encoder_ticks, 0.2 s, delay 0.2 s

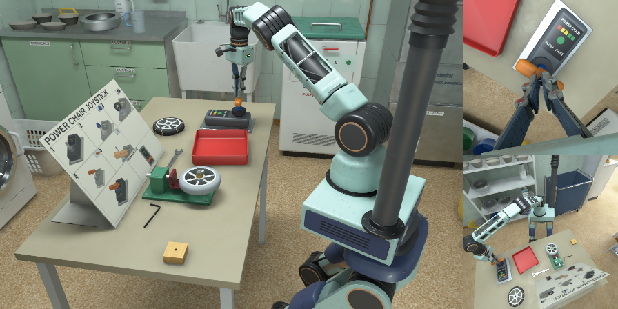R joints 10 56 -41 55 34 79 60, 600 -304 145, 1 1 -100, 97 -24 1, 8. Torso joints 325. Base. Camera -188 846 712, 50 -69 -52, -82 -58 -2
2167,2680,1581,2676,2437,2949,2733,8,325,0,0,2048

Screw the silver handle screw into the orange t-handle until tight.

2137,2706,1495,2674,2512,2974,3269,0,324,0,0,2048
